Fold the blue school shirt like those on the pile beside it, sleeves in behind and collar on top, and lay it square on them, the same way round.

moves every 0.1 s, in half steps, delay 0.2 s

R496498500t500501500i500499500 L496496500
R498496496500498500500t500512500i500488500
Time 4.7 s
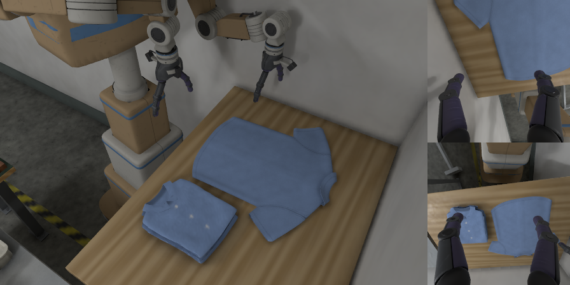C548 R465667446500600500565500576126t500426646i500574647e438571408 L543686483500600500434500424126t500575646i500426647e493647525

R499494492500492498500
R501492488498488498500t500510499i500490499
R500490486498486498500t500507499i500490499
R500490486498484498500t500506500i500489500
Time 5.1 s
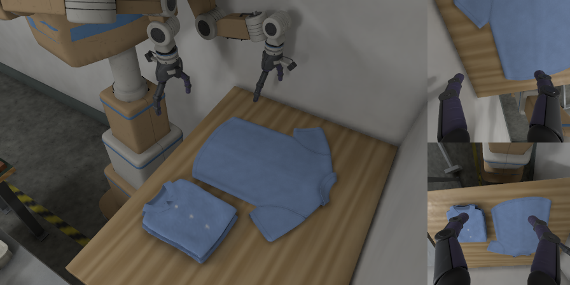C548 R465667445500600500562500579107t500438646i500561647e438570408 L543686483500600500435500424126t500575646i500426647e493647525

R500490484498482500500t500505500i500488500
R500490482498482500500t500506500i500488500
R502490482498482498500t500507500i500488500
R502488480496478498500t500508500i500488500
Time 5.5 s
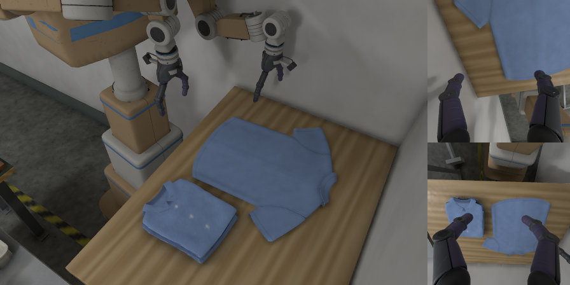C548 R466665442501600498553501585088t500445646i500549647e437569407 L543686483500600500435500424126t500575646i500426647e493647525

R502488480496476500500t500508500i500488500
R502486478496478500500t500508500i500489500
R504486477498476500500t500508500i500495500
R503486475496474500500t500510500i500496500
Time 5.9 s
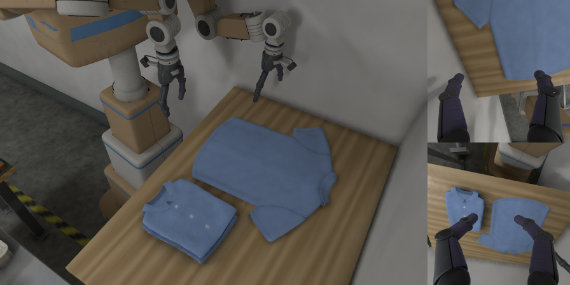C548 R467663438501600496539503592064t500455646i500535647e436566406 L543686483500600500435500424126t500575646i500426647e493647525

R503486474496474498500t500512500
R503486474496474498500t500503500i500493499
R503486474496474500500t500510498i500481495
R505484473496472500500t500504499i500495499
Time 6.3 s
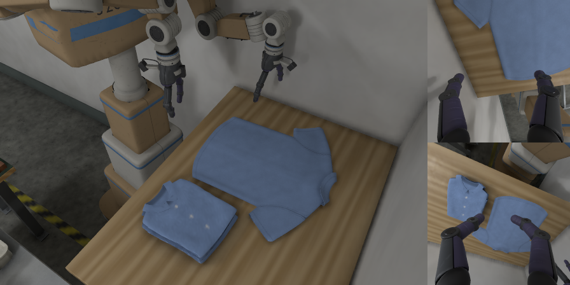C548 R469661432503600494519505598045t500467646i500529646e434562404 L543686483500600500435500424126t500575646i500426647e493647525

R505484471494470501500t500502500i500506501e492478501
R505484471494470501500
R505482471494470501500t500499501
R505484471494468503500
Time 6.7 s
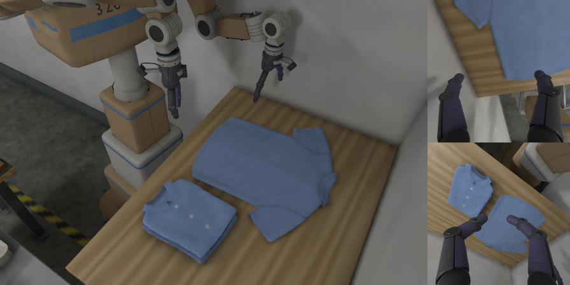C548 R470658426503600491500509600037t500471645i500525646e432560404 L543686483500600500435500424126t500575646i500426647e493647525

R505484469494468503500
R505484469494468503500 L498498500
R505482469494468501500
R505482467494468503500
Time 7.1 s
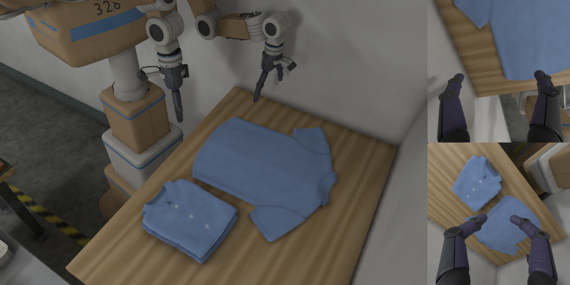C548 R472655419504599488475512596041t500471646i500529646e430555403 L543686483500600500435500424126t500575646i500426647e493647525

R505482467494468503500
R507482469494466503500
R505482469494466503500
R505482467492468503500
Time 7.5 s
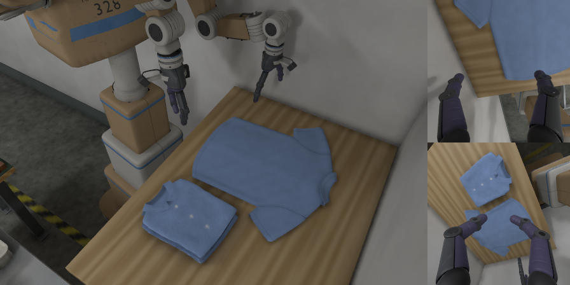C548 R474652413505599486455515588041t500471646i500529646e429553403 L543686483500600500435500424126t500575646i500426647e493647525

R505482467492468503500
R505484469492468505500
R507484469494468505500
R507482469494468505500
